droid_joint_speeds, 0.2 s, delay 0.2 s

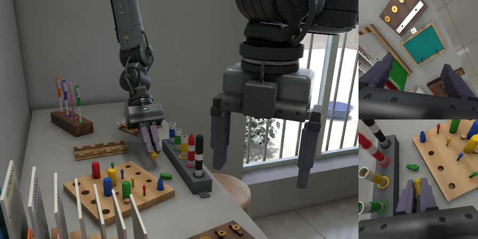R joints -1 57 -96 71 36 19 -135, 137 -356 55, 46 52 -72, 74 -67 -1, 13. L joints 15 -9 -29 77 -6 -95 36, 463 -12 239, 0 0 -100, 0 100 0, 94. Torso joints 699. Base. Camera 860 63 442, -85 -40 -34, -43 90 1

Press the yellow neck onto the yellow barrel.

[0.17, 0.21, -0.14, 0.68, -0.17, -0.95, 0.23, 1.00, 0.00, 0.00, 0.00, -0.02, 0.00, 0.02, 0.00, 0.00, 0.005, 0.000, 0.000, 0.00]
